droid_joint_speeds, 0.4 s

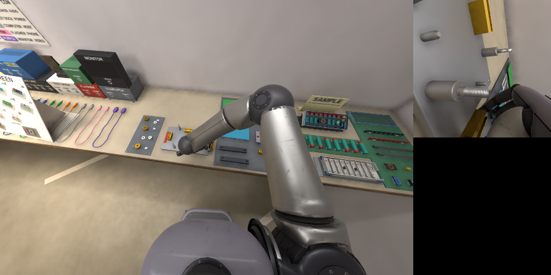R joints 108 -3 45 104 70 80 -74, 443 -8 12, -5 -50 -86, 99 -10 0, 23, tips 13 15 104, 13 63 105, 6 37 53, -8 36 47. Torso joints 764. Base. Head 2 58. Camera 119 2 599, 53 2 -85, 4 -100 0

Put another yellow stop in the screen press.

[0.00, 0.00, 0.00, 0.00, 0.00, 0.00, 0.00, 0.64, -0.005, -0.036, 0.003, -0.003, 0.034, 0.003, 0.000, 0.000, 0.000, 0.000, 0.000, 0.000, 0.000, 0.000, 0.000, 0.000, 0.00, 0.00]
